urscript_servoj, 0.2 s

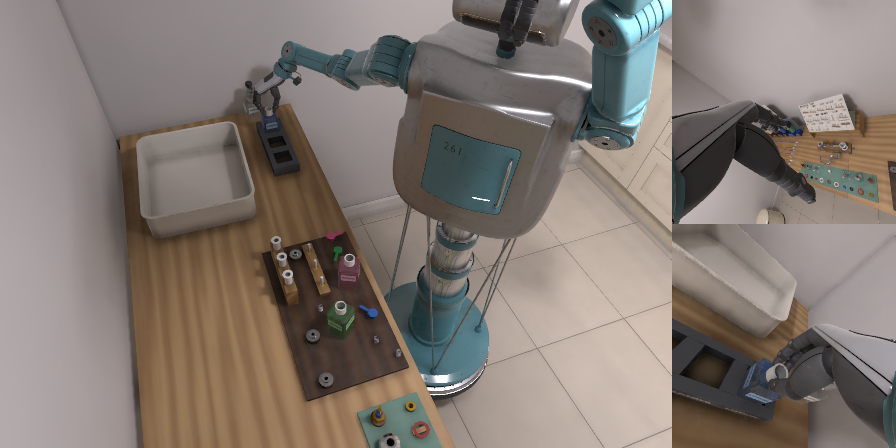R joints -42 33 99 40 74 -62 -62, -153 -758 114, 3 1 -100, 57 -82 1, 18, tips 15 29 125, 25 62 126, 6 62 125. L joints 152 -8 -60 21 67 -111 27, 415 61 867, 19 0 -98, -98 0 -19, 96, tips 15 12 123, 21 -106 124, 4 -106 125. Torso joints 436. Base. Camera 1007 134 1133, -59 -31 -75, -47 88 0
servoj([-0.7338, 0.5728, 1.7277, 0.6904, 1.2870, -1.0752, -1.0840]) # right
rq_move(207) # right
set_thumb([0.015, 0.029, 0.125]) # right
set_index([0.025, 0.062, 0.126]) # right
set_middle([0.006, 0.062, 0.125]) # right
servoj([2.6531, -0.1408, -1.0406, 0.3590, 1.1627, -1.9305, 0.4796]) # left
rq_move(0) # left
set_thumb([0.015, 0.012, 0.123]) # left
set_index([0.021, -0.106, 0.124]) # left
set_middle([0.004, -0.106, 0.125]) # left
set_torso([0.436])
set_base([0.000, 0.000, 0.0000])

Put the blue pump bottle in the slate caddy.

servoj([-0.7327, 0.5839, 1.7300, 0.6635, 1.2937, -1.0755, -1.1093]) # right
rq_move(242) # right
set_thumb([0.015, 0.028, 0.125]) # right
set_index([0.025, 0.063, 0.126]) # right
set_middle([0.007, 0.063, 0.125]) # right
servoj([2.6564, -0.1467, -1.0415, 0.3474, 1.1619, -1.9281, 0.4746]) # left
